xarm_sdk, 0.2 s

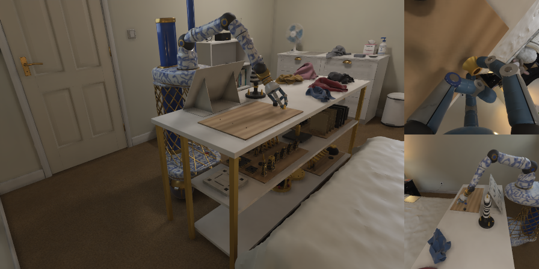R 716 147 805, 63 3 -77, 77 3 63, 28, tips 0 28 102, 17 8 148, -17 8 148. Base. Camera 1457 -1092 1249, -70 59 -40, 66 75 -5
arm.set_servo_cartesian([716.4, 146.5, 804.7, 140.7, -0.2, 92.1])
arm.set_gripper_position(165)
arm.move_thumb(0.0, 28.1, 102.4)
arm.move_index(17.2, 7.8, 148.2)
arm.move_middle(-16.7, 7.9, 147.9)
base.move(0.0, 0.0, 0.0)

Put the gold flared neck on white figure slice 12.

arm.set_servo_cartesian([710.1, 150.9, 835.9, 140.6, -0.2, 92.1])
arm.set_gripper_position(78)
arm.move_thumb(0.0, 28.9, 101.9)
arm.move_index(2.3, 5.3, 142.3)
arm.move_middle(-1.7, 5.4, 142.0)
